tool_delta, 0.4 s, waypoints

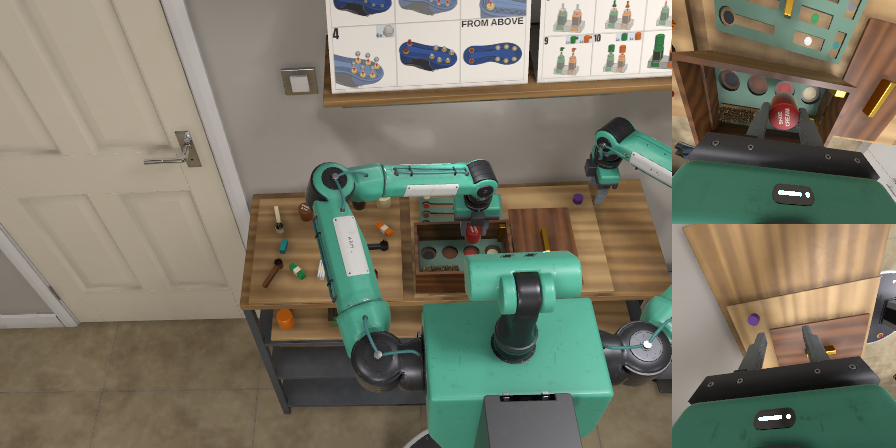R 555 1481 1163, 0 100 0, -3 0 -100, 53. L 226 1504 1072, -1 100 0, 100 1 -2, 41. Base. Camera 1637, -7 80 59, 100 9 0

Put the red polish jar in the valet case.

R500500500500500500500 L500500554500500500490 B500500500
